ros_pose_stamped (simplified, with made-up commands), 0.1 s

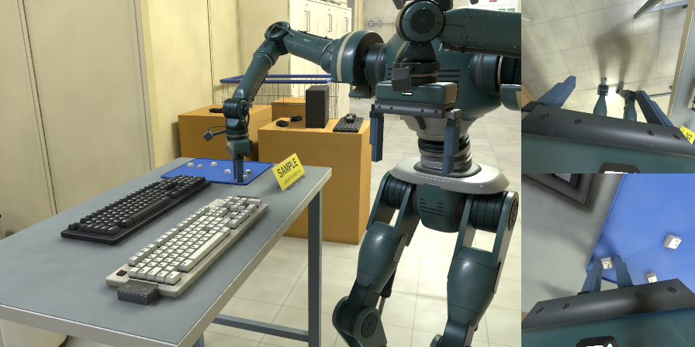R 243 -505 16, 0 0 -100, -49 -87 0, 23. L 489 170 228, 0 0 -100, 0 -100 0, 110. Base. Camera 1171 509 419, -68 -68 -28, -70 72 -3
right_pose: {position: {x: 0.2429, y: -0.5049, z: 0.0160}, orientation: {x: -0.967, y: 0.255, z: -0.002, w: 0.001}}
right_gripper: {position: 0.0232}
left_pose: {position: {x: 0.4891, y: 0.1705, z: 0.2278}, orientation: {x: 1.000, y: 0.001, z: 0.000, w: 0.000}}
left_gripper: {position: 0.1100}
base: {forward: 0.0000, left: 0.0000, turn_left: 0.000}

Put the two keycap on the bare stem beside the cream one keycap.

right_pose: {position: {x: 0.2432, y: -0.5042, z: 0.0150}, orientation: {x: -0.967, y: 0.255, z: -0.002, w: 0.002}}
right_gripper: {position: 0.0132}
left_pose: {position: {x: 0.4893, y: 0.1703, z: 0.2277}, orientation: {x: 1.000, y: 0.001, z: 0.000, w: 0.000}}
base: {forward: 0.0001, left: 0.0000, turn_left: 0.000}
